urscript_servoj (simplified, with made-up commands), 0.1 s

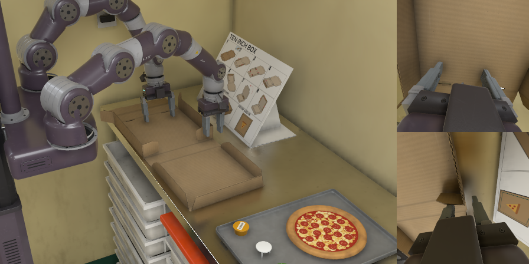R joints -18 68 1 62 0 48 -74, 568 -29 931, 0 0 -100, 100 2 0, 43. L joints 7 39 36 80 22 28 -119, 464 200 907, 0 -18 -98, -100 4 0, 94. Torso joints 806. Base. Camera -162 -1365 1788, 39 78 -49, 89 -45 0
right: servoj([-0.3057, 1.1931, 0.0235, 1.0882, -0.0032, 0.8391, -1.2856])
right: rq_move(138)
left: servoj([0.1248, 0.6878, 0.6274, 1.3975, 0.3832, 0.4856, -2.0758])
left: rq_move(1)
set_torso([0.806])
set_base([0.000, 0.000, 0.0000])

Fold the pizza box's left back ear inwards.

right: servoj([-0.3623, 1.2154, 0.0132, 1.0528, -0.0028, 0.8634, -1.2293])
right: rq_move(173)
left: servoj([0.1261, 0.7030, 0.6430, 1.3872, 0.4207, 0.4761, -2.1120])
left: rq_move(0)
set_base([0.000, 0.000, -0.0001])
